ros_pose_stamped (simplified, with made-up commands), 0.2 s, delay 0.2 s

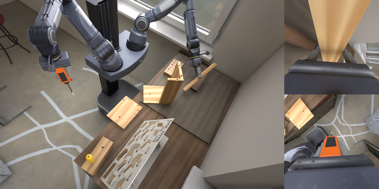R 102 -500 354, 0 0 -100, -50 -87 0, 42. L 610 154 159, 68 -46 -57, 19 -64 74, 74. Base. Camera 653 -681 970, -26 47 -84, 79 60 9
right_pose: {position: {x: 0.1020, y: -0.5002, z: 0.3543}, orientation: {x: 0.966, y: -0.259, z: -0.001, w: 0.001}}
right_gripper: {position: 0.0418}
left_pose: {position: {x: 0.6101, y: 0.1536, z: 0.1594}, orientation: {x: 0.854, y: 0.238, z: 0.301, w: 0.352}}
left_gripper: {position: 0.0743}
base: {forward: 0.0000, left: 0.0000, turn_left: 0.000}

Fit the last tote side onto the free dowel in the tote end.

right_pose: {position: {x: 0.1020, y: -0.5003, z: 0.3553}, orientation: {x: 0.966, y: -0.259, z: -0.001, w: 0.000}}
right_gripper: {position: 0.0321}
left_pose: {position: {x: 0.5813, y: 0.1515, z: 0.1866}, orientation: {x: 0.840, y: 0.006, z: 0.414, w: 0.352}}
left_gripper: {position: 0.0644}
base: {forward: -0.0001, left: 0.0001, turn_left: 0.000}
